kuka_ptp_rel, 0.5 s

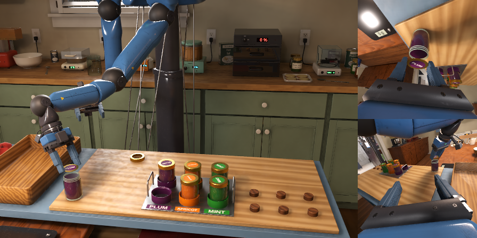R joints -31 -5 105 65 -44 115, 429 158 184, 33 93 -17, 94 -33 0, 86. L joints 9 46 46 -32 -92 88, 662 426 135, -8 53 -85, -99 -15 0, 52. Torso joints 726. Base. Camera 1114 1539 731, -60 -71 -36, -76 65 -2

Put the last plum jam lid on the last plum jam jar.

L: PTP_REL {A1 0.13, A2 -0.42, A3 -2.44, A4 0.31, A5 3.10, A6 1.22}
L: GRIP(42.2)
